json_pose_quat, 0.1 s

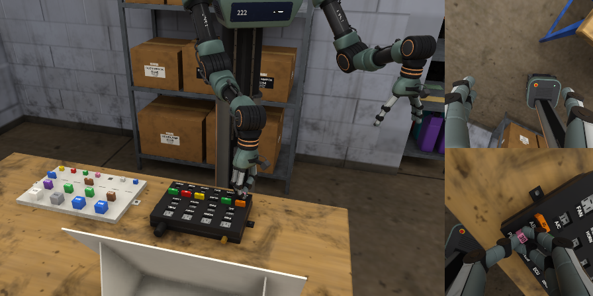R 568 -182 44, 9 -7 -99, 53 -84 11, 0, tips 0 -7 143, 12 12 147, -12 -2 142. L 510 355 203, 0 0 -100, 0 -100 0, 126, tips 0 75 145, 12 -74 147, -12 -74 147. Base. Camera 1396 -466 678, -85 22 -48, 24 97 1
{"right": {"position": [0.568, -0.182, 0.044], "rotation": [0.046, 0.959, 0.278, 0.036], "gripper": 0.000, "thumb": [0.000, -0.007, 0.143], "index": [0.012, 0.012, 0.147], "middle": [-0.012, -0.002, 0.142]}, "left": {"position": [0.510, 0.355, 0.203], "rotation": [0.001, 1.000, 0.000, 0.000], "gripper": 0.126, "thumb": [0.000, 0.075, 0.145], "index": [0.012, -0.074, 0.147], "middle": [-0.012, -0.074, 0.147]}, "base": [0.000, 0.000, 0.000]}

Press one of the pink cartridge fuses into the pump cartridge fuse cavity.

{"right": {"position": [0.564, -0.184, 0.038], "rotation": [0.044, 0.959, 0.279, 0.027], "thumb": [0.000, 0.013, 0.131], "index": [0.012, -0.010, 0.137], "middle": [-0.012, -0.012, 0.136]}, "left": {"position": [0.511, 0.354, 0.203], "rotation": [0.000, 1.000, 0.000, -0.001]}}
